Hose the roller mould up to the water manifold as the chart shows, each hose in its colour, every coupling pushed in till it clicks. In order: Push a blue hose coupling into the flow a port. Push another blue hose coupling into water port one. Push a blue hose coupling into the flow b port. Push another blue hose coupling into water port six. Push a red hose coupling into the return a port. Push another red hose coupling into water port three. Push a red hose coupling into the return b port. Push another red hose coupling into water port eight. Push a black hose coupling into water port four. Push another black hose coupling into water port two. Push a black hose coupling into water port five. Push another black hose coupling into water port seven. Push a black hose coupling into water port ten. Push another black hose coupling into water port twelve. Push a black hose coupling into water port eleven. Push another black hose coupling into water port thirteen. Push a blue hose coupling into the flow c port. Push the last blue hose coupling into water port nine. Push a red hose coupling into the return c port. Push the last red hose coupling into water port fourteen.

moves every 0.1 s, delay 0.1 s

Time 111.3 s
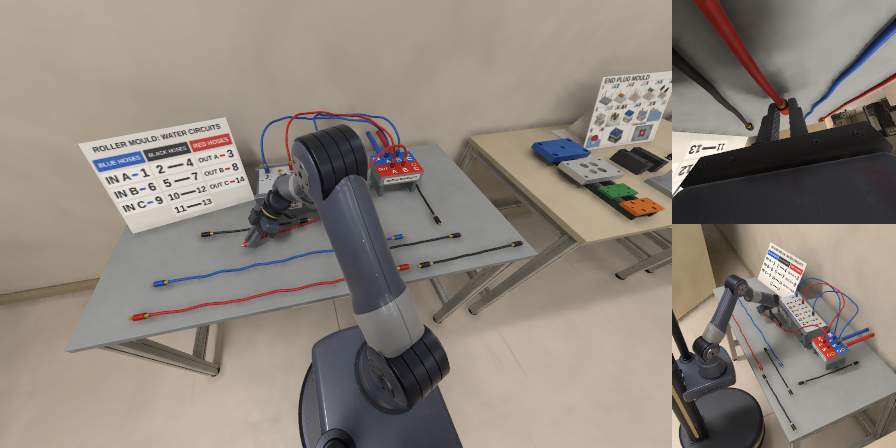C550 R428644354440572466549500413015e499545320 E489550

R502448500507490490500
R504446502508488489500
R508445505508488488500
R513447507509488488500
R519449510510488489500
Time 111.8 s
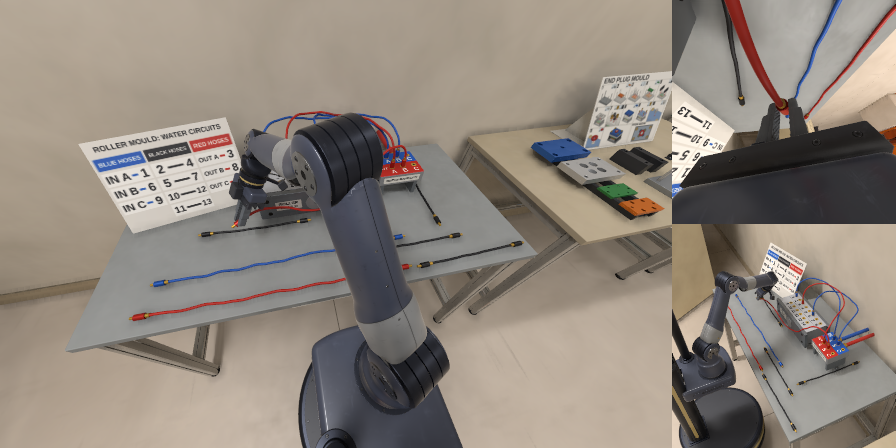C550 R431616356462587468565500424015e501538310 E489550

R524451513510488490500
R530454516511487490500
R533458518511487490500
R534460519512488491500
R535461520512488491500
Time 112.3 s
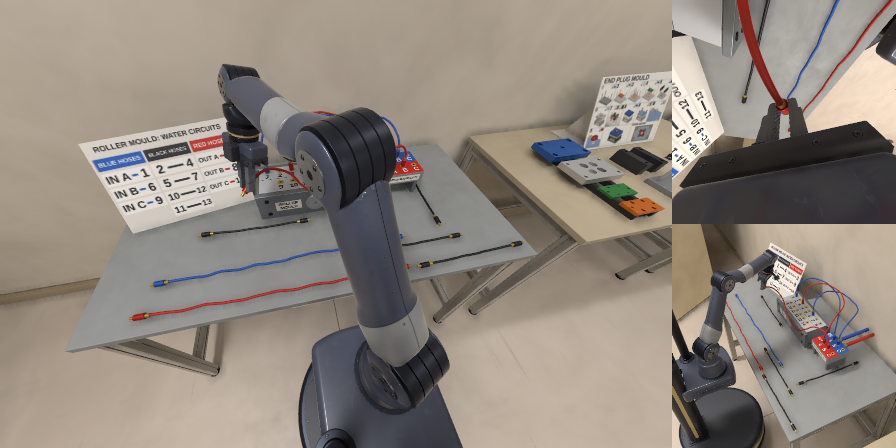C550 R445591364486597481581500441015e504535307 E489550

R536461519513487491500
R536462520513487492500
R536462520514487493500
R536461520514487494500
R535461519514488495500
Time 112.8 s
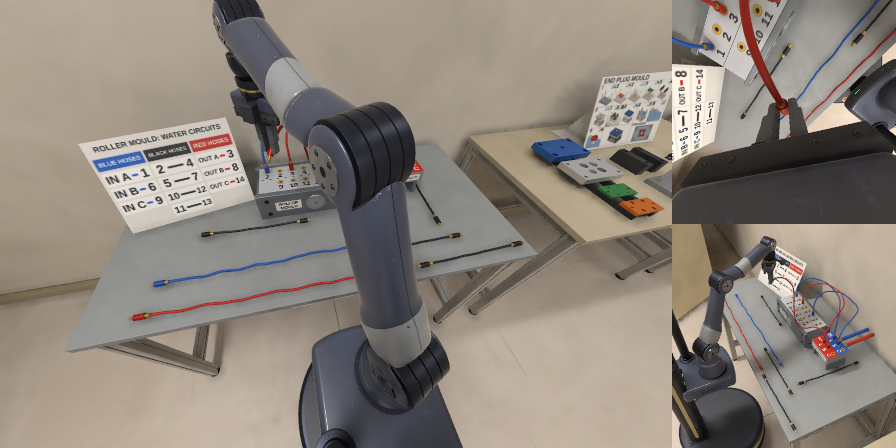C550 R464570375502600505592500462015e509532304 E489550

R536461520514488495500
R536462521515488495500
R536465523515488496500
R536474530515488497500
R534484537515488498500
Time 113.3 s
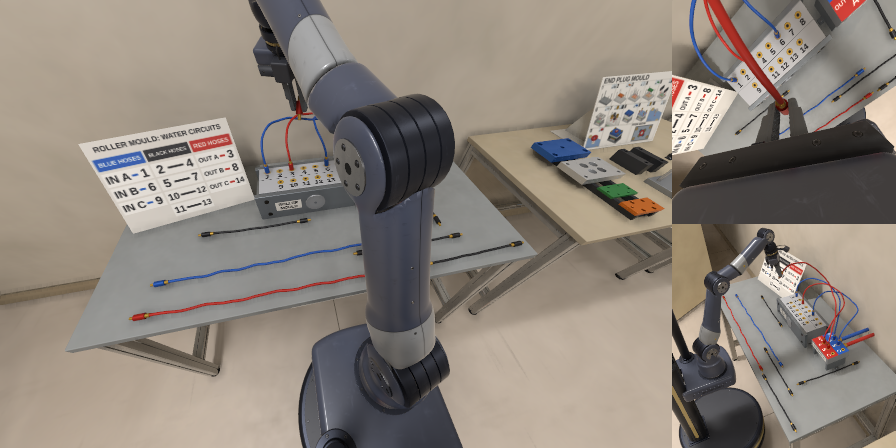C550 R483550388505595532599500484015e517528300 E489550

R529500543515488499500
R522514545516488499500
R515526544516488500500
R511532542516487501500
R509534542515488502500
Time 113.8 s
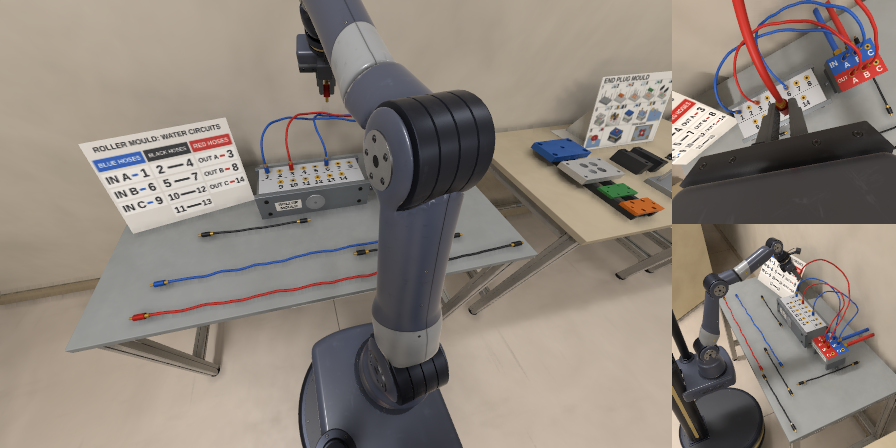C550 R495556411496582557600500507015e523527299 E489550

R509536542514489503500
R509537542510492502500
R510538541505496501500
R510540537502499501500
R512543531
